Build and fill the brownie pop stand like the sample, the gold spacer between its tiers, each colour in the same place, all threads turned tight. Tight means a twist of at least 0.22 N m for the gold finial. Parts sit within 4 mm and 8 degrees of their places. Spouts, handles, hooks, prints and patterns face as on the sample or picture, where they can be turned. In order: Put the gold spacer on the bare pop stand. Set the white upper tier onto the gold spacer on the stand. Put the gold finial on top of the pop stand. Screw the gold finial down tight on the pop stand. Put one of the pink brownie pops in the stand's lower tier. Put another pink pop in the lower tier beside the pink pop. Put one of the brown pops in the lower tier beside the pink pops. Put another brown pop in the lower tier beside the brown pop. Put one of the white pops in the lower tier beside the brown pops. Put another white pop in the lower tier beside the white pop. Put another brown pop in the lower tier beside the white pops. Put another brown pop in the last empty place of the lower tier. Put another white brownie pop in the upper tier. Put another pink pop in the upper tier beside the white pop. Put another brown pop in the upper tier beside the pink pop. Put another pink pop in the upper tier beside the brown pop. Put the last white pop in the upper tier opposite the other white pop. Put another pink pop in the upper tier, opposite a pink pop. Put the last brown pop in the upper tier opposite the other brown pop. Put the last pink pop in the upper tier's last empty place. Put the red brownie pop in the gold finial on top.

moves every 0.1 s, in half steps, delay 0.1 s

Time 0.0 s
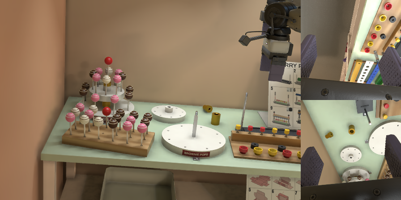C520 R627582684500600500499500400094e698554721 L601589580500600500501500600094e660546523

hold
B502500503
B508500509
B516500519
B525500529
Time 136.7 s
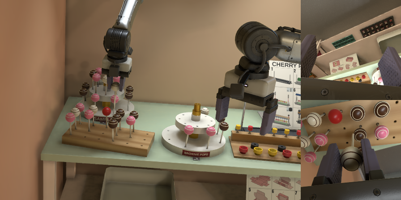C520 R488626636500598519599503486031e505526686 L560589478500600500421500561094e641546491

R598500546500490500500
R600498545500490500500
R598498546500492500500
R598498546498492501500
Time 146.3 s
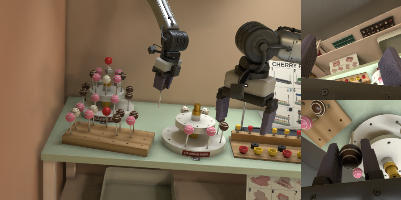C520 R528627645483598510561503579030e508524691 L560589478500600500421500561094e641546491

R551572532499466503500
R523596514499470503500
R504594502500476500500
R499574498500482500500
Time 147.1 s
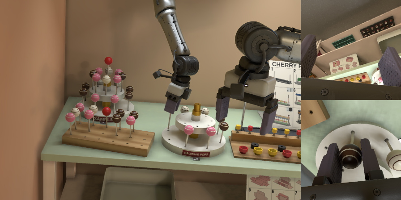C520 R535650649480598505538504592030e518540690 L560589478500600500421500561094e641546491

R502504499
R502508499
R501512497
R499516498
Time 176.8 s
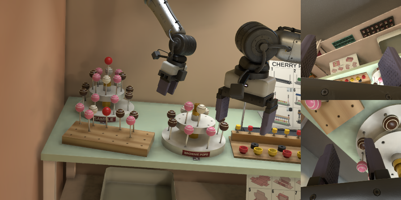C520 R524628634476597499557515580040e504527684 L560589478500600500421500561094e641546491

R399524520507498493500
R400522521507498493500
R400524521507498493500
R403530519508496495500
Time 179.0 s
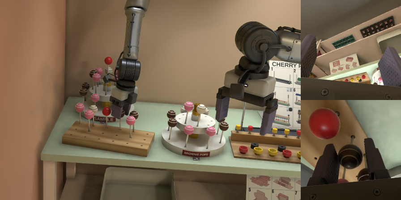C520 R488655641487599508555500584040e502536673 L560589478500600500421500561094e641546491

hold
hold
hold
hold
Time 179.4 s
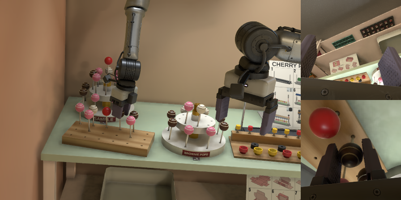C520 R488655641487599508555500584034e502536673 L560589478500600500421500561094e641546491

R500500500500500500496
hold
hold
hold
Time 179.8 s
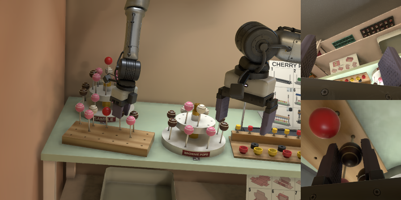C520 R488655641487599508555500584030e502536673 L560589478500600500421500561094e641546491

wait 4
R498472501500502500500
R497442499500506500500
R494412502501512502500
R503398501501518502500
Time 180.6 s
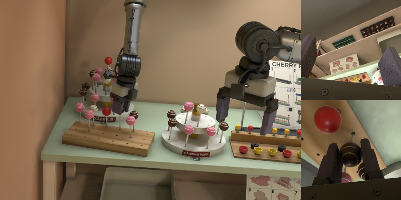C520 R488649641487599509556500583030e501531675 L560589478500600500421500561094e641546491

R517392501499524503500
R538402500499526503500
R572434497500526504500
R599470496500526504500
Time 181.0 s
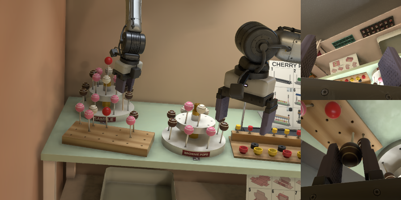C520 R492626641486598511570502571030e497513683 L560589478500600500421500561094e641546491

R617494494499524503500
R620500495501524502500
R619502493501522502500e514544496
R618504496499522503500
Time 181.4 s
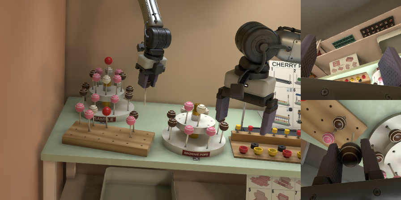C520 R516624640486598514582503558030e500519684 L560589478500600500421500561094e641546491

R614506494500522504500
R611512496502524503500
R582530495499522503500
R549546499499518503500
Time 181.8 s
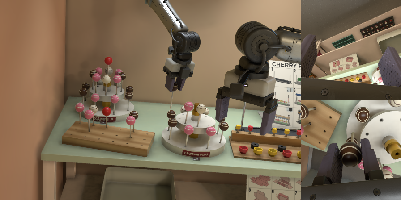C520 R540626639486598516590506544030e507533683 L560589478500600500421500561094e641546491

R520536502501510502500
hold
hold
hold
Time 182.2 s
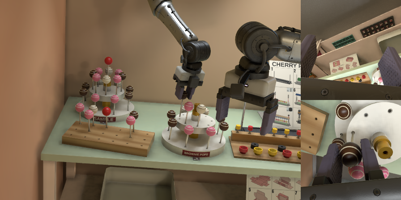C520 R544632639486597517592507538030e510537682 L560589478500600500421500561094e641546491

R501504497
R500508496
R501514497
R500516500
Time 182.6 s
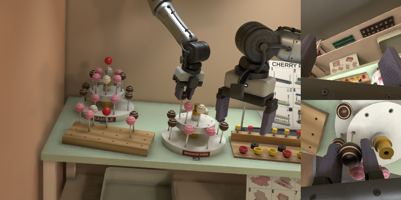C520 R544633639486597517592507538030e510539682 L560589478500600500421500561094e641546491

R500518500
R500516500
R497516499
R498514501
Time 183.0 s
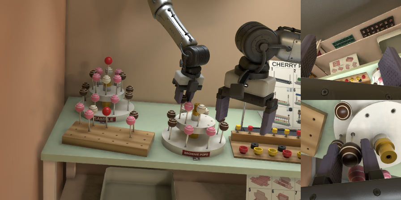C520 R544637639486597517592507538030e511541681 L560589478500600500421500561094e641546491

hold
hold
R500500500
hold
R500500500500500500510
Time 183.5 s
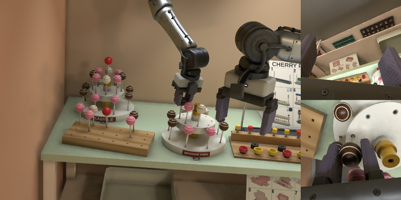C520 R544638639486597517592507538030e511541681 L560589478500600500421500561094e641546491

hold
hold
hold
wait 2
R500496500
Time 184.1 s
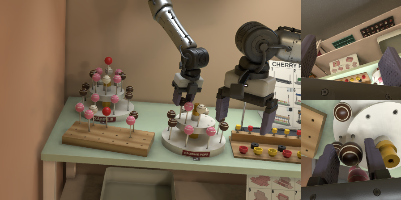C520 R544638639486597517592507538040e511541681 L560589478500600500421500561094e641546491

R500472500500504500500
R497448499499508498500
R478442495499520498500
R453454490498530497500
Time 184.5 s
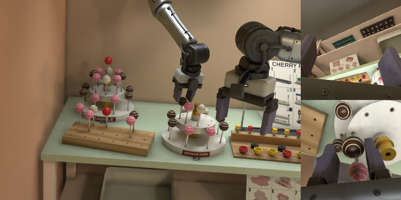C520 R543633639487598517593506535040e510538682 L560589478500600500421500561094e641546491

R425478483498534497500
R407502481498532497500
R401516478498532497500
R400518476499532498500
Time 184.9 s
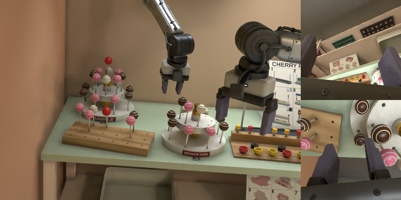C520 R530627636493598518599504514040e504529682 L560589478500600500421500561094e641546491

R400518476499532498500
R405522477498532497500
R417538482498532497500
R433554484498534497500
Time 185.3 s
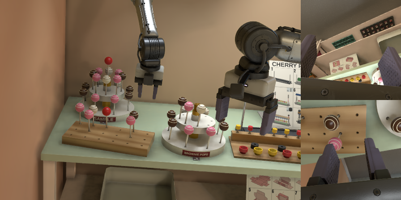C520 R509631631499598518600502490040e501527679 L560589478500600500421500561094e641546491

R462564489498528497500
R483562496499522498500
R498542501
hold
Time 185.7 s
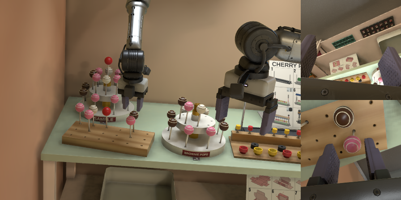C520 R499645629506598516595499469040e504538674 L560589478500600500421500561094e641546491

hold
hold
R500520496503500498500
R497540492506500498500
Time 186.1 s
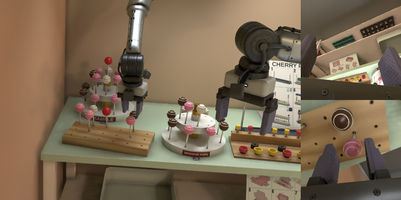C520 R499646629506599516595500469040e504538674 L560589478500600500421500561094e641546491

R499546491
R500538496
R500522500
hold
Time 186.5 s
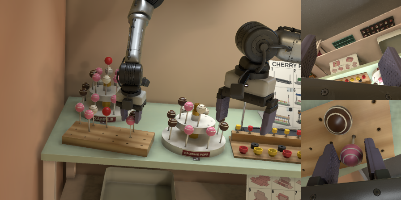C520 R499654627506598519595500469040e507545668 L560589478500600500421500561094e641546491

R500500500
R498500501502500499493
hold
R500500500
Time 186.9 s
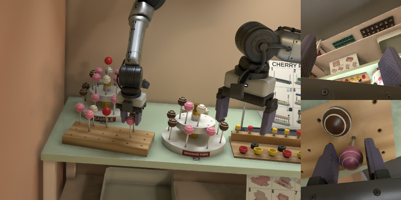C520 R499655627507598520595500469040e507546668 L560589478500600500421500561094e641546491

hold
hold
hold
hold
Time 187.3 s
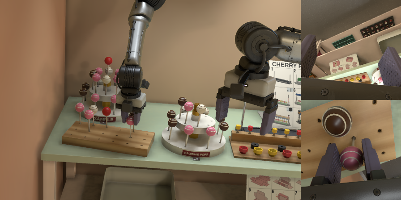C520 R499655627507598520595500469033e507546668 L560589478500600500421500561094e641546491

hold
R500500500500500500497
hold
hold
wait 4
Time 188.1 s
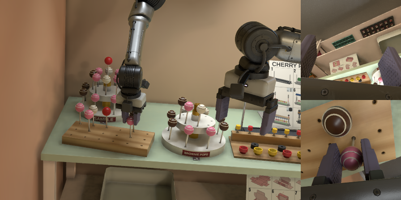C520 R499655627507598520595500469031e507546668 L560589478500600500421500561094e641546491

hold
R499474498
R499442498498502501500
R501414502498504501500
R509400506499506503500e467422538
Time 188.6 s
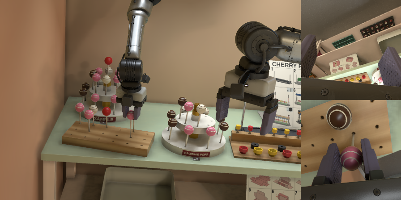C520 R499644627506598519595500467031e504538673 L560589478500600500421500561094e641546491

R525396513499506503500
R542400521498508501500
R565418532498508501500
R581434538498508501500
